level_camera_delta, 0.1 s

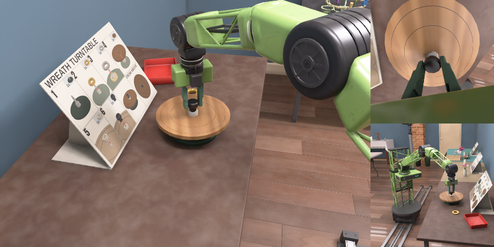R 4 608 904, 0 100 0, 96 0 28, 34. Base. Camera 702, -2 60 80, 100 3 0

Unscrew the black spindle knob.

R500500501500493500466 B500500500
